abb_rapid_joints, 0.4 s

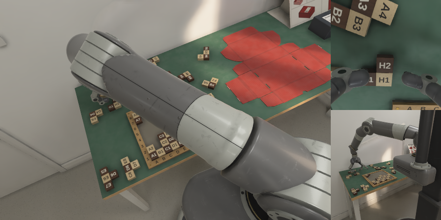R joints -40 72 -28 60 13 65 79, 694 305 37, 0 -3 -100, 9 -100 3, 47, tips 0 -36 158, 30 124 157, 0 34 160, -30 125 157. Torso joints 818. Base. Camera 43 188 775, 55 -9 -83, -33 -94 -12
MoveAbsJ [-40.1,72.0,-28.2,59.7,13.4,65.4,78.7], vmax, fine, tool0;
g_MoveTo 46.7;
Set_thumb [0.0,-36.2,158.2];
Set_index [30.3,124.4,157.2];
Set_middle [0.0,33.7,159.9];
Set_ring [-30.3,124.7,157.0];
Set_torso [818.0];
Set_base [0.0,0.0,0.0];

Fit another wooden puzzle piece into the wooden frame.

MoveAbsJ [-39.9,72.7,-28.0,59.4,13.8,64.6,78.9], vmax, fine, tool0;
g_MoveTo 38.6;
Set_thumb [0.0,-32.2,157.2];
Set_index [30.3,124.5,157.1];
Set_middle [0.0,28.7,159.9];
